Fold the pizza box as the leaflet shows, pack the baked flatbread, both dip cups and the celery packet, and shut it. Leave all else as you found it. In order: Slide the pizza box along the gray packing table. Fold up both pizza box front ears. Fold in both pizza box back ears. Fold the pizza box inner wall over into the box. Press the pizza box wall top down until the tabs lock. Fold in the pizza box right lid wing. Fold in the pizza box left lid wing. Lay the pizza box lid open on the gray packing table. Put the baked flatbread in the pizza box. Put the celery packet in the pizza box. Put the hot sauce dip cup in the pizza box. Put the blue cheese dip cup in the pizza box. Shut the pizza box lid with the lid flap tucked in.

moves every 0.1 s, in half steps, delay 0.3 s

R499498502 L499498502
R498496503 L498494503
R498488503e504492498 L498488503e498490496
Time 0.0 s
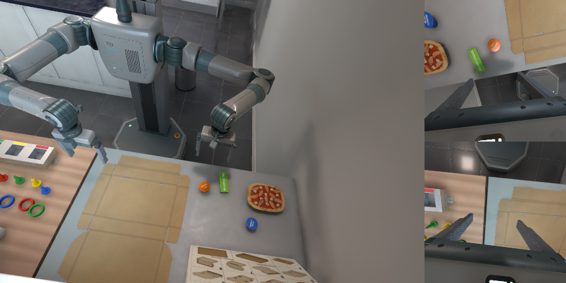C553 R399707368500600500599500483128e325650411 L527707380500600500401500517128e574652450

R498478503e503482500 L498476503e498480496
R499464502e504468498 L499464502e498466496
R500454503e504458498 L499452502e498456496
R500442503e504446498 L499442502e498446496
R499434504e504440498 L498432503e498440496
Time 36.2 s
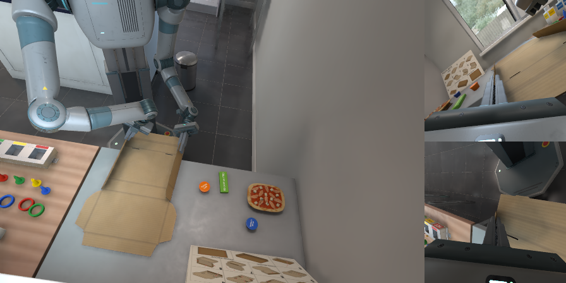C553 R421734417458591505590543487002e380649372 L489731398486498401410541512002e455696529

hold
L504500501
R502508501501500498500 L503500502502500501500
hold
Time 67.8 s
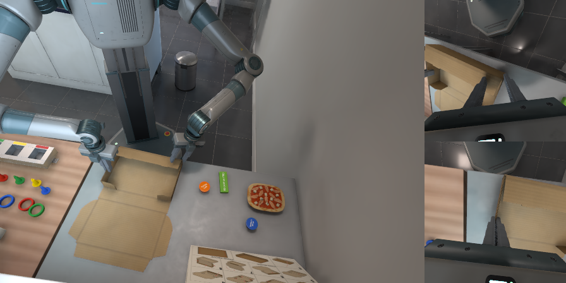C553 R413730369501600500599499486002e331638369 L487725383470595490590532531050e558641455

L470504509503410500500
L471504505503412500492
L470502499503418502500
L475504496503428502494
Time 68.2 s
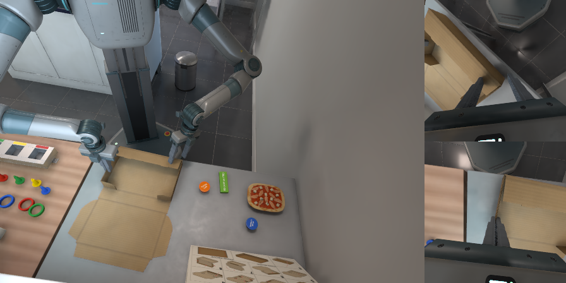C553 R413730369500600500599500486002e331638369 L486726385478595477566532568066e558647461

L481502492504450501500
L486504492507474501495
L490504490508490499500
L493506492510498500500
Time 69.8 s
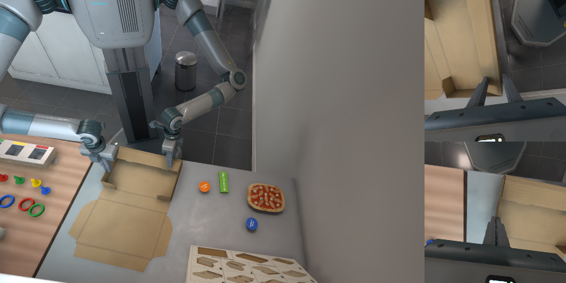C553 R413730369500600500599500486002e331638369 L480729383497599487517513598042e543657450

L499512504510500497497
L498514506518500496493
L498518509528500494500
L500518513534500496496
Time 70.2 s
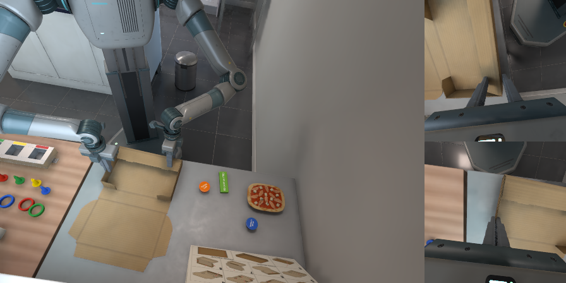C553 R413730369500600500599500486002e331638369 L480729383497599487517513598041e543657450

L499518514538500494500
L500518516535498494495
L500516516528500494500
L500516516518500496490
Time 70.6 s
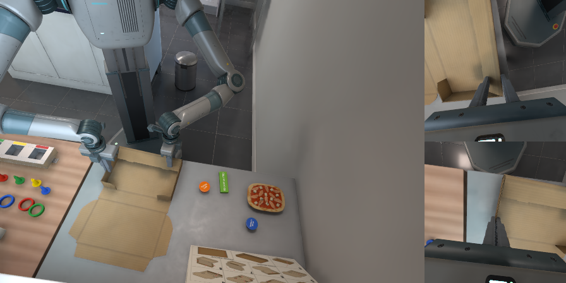C553 R413730369500600500599500486002e332638369 L480730383500600499518501598033e539656444

L500514516511500499490
L500514510506498499490
L500512510503498500490
L499512507501498498490
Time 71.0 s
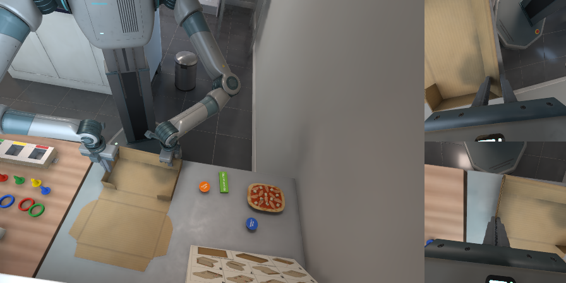C553 R413730369500600500599500486002e332638369 L480731385502599515517485597026e534655438

L499512507500500500490
L499512507497500500490
L499512507494500501500
L500512510490500503500
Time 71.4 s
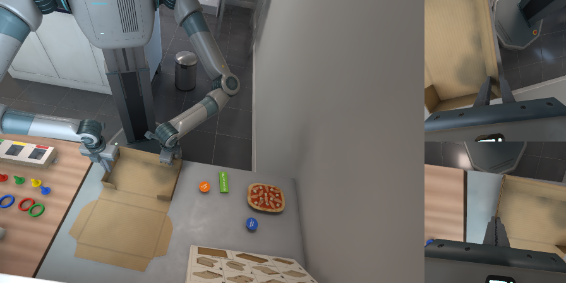C553 R413730369500600500599500486002e332638369 L480731385502599516517484597022e534655438

L500512510488498503500
L500512510486498502500
L500512513486498502500
L500510513489500501490
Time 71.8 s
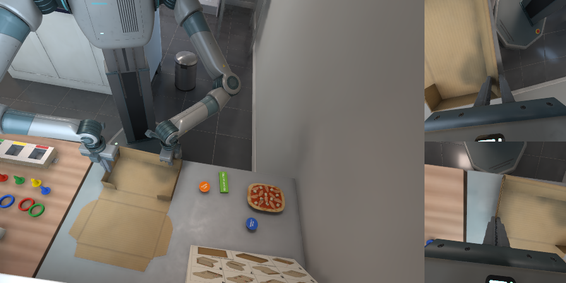C553 R413730369500600500599500486002e332638369 L480731385502599512517488598021e536655440

L500510513493500502500e515500517
L501510511497500500500
hold
hold
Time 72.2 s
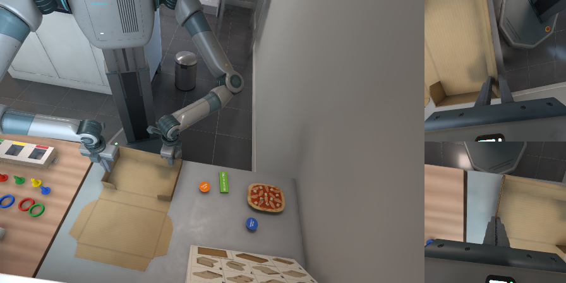C553 R413730369500600500599500486002e331638369 L480731385500600502517498599019e539657445

hold
L502510504506500499510
L500510500511500499512
L500512497517500498500
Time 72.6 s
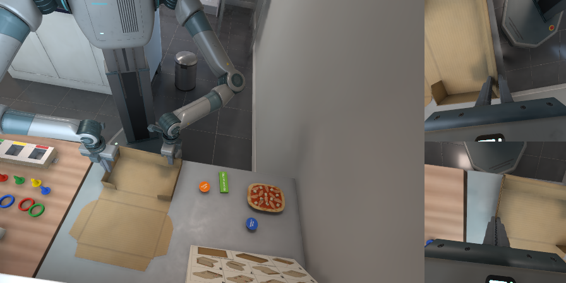C553 R413730369500600500599500486002e331638369 L480731385500600499517501599018e541656445

L501514498518500496504
L500514503518500496500
L501516506518500496500
L501516506
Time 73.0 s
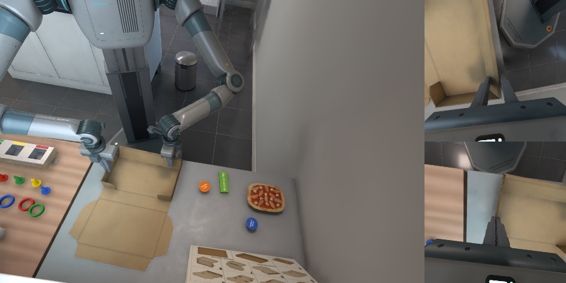C553 R413730369500600500599500486002e331638369 L480732385500600503517497598030e539656444

L501516506
hold
hold
hold
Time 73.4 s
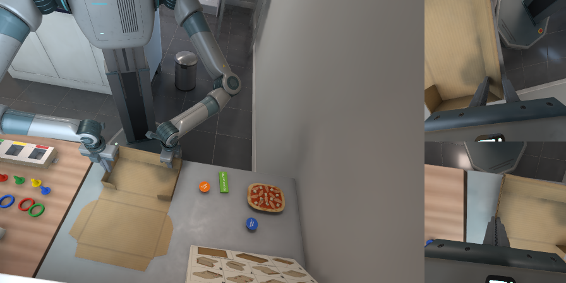C553 R413730369500600500599500486002e331638369 L480734385502599512517488598035e535655439

hold
L500510503
L500512503503500500490
L501514506503500500490
L501512506503500500490
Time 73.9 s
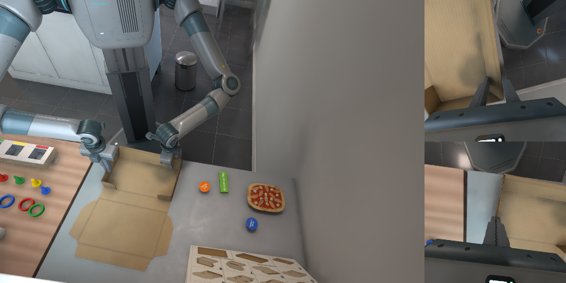C553 R413730369500600500599500486002e331638369 L480735385502599513517487598035e535656439

L501512506501500498490
L501512506501500498490
L501512506498498499490
L499512507497498500500
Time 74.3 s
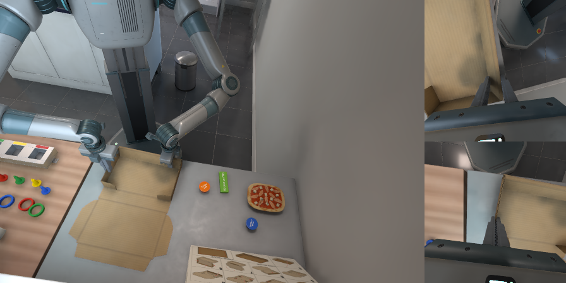C553 R413730369500600500599500486002e332638369 L480735385502599513517487598029e534656439

L501512508493500502500
L500512510490500503500
L501510511488500503500
L502510514489500501490
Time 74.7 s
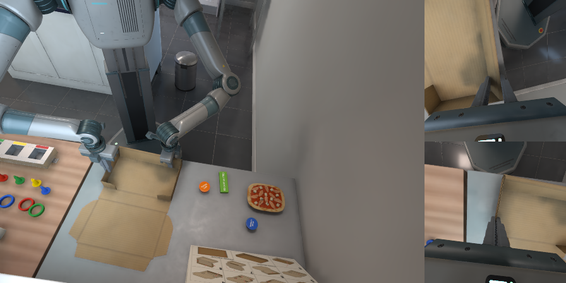C553 R413730369500600500599500486002e332638369 L480735385502599510517489598028e535656440

L502508514492500501500
L502508514496500502490
L501508511500500500490
L501508511503500500490
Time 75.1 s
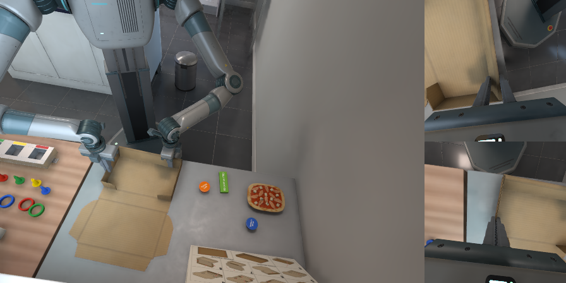C553 R413730369500600500599500486002e331638369 L480735385500600501517499598024e539657444

hold
hold
hold
R496510502500498500520 L502508507
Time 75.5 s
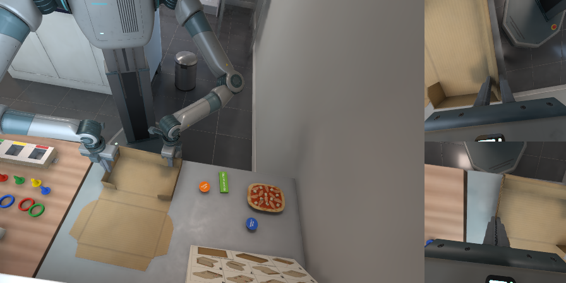C553 R413730369500600500599500486002e331638369 L480735385500600498517502599022e540657446

L502508504
R499508502 L500508503
R502496501
R502484501500500500500
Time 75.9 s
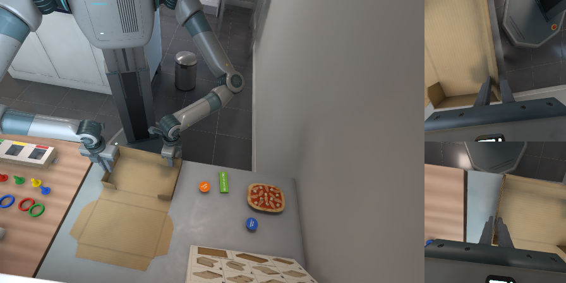C553 R412731369500600500599500486022e331638369 L480735385500600498517502599022e540657446

R503470502500506500500
R507454508502520501500
R511446519503536502506
R519454530506558505500
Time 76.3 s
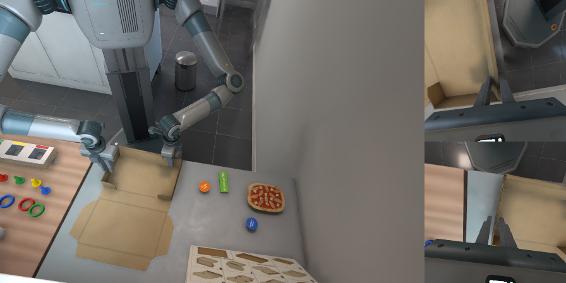C553 R413731369500600500599500487022e331639369 L480735385500600498517502599022e540657446

R527468544509576507505
R534480554511592509500
R536486558513600510504
R536488558514604508500
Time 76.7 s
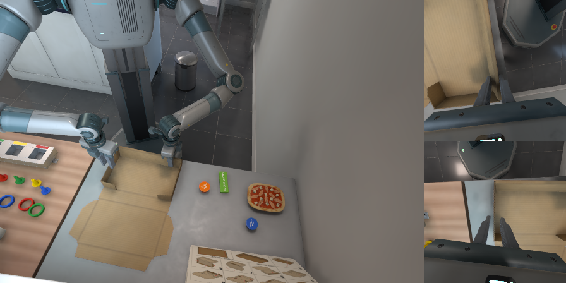C553 R415723372499600502594502465033e332637368 L480735385500600498517502599022e540657446

R537490557514606508505
R538488558514606508500e525536514
R540490556513602510503
R536494554511594509500
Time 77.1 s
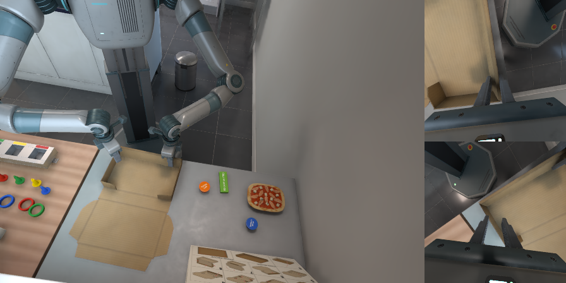C553 R420720381498599511560510421042e337643369 L480735385500600498517502599022e540657446

R533498549509582507500
R524506537508562503500
R514508524506540502500
R507508513
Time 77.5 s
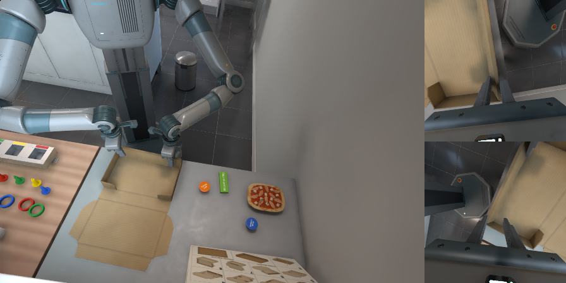C553 R427719390501598518507518402045e341649372 L480735385500600498517502599022e540657446

R503504505502508501500
R502502501500502500500
hold
hold
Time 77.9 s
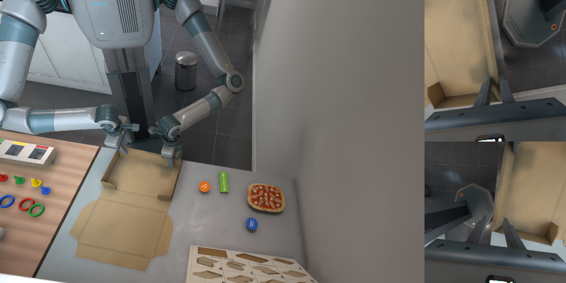C553 R429720394504598521484521404045e342654375 L480735385500600498517502599021e540657446

hold
hold
R499500502
R497500500
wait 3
R500512500 L500506503508500499510
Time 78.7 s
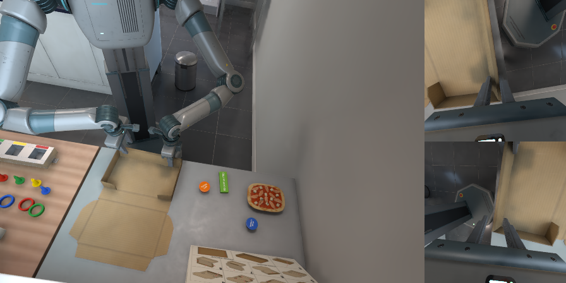C553 R430721394504598521483521404045e342654375 L480735385500600498517502599021e540657446

R500524500 L500506500514500498515
R502538501 L500504500520500498500
R499542502500500500497 L500500503522500494503
R500546503500500500497 L501498506522500494500
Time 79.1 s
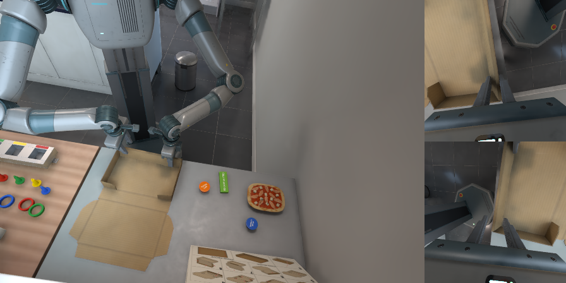C553 R429721394504598521483521404045e342654375 L480735385500600499517501599036e540657446

R498548503500500500497 L501498508522500494500
R500546503 L501498508521500496500
R499540502 L501498506518500496500
L499498504
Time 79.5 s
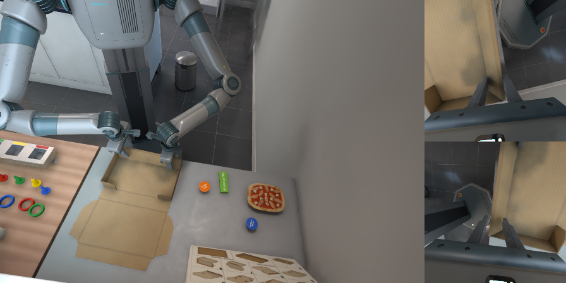C553 R430729394504598521483521404041e342657377 L480735384502599511517489598040e536656441

R499512502 L500498503
L500498503503500500500
hold
hold
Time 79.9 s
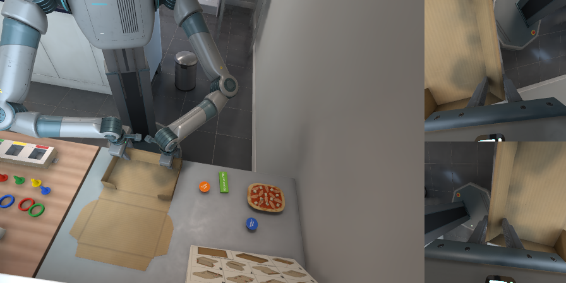C553 R429735394504598521484522404041e343659379 L481735385503598520517480597041e532656437

hold
R499498504498500499490 L501498506500500500490
R499498507498500499490 L501498508500500500490
R499498507500500500467 L501498508500500500490
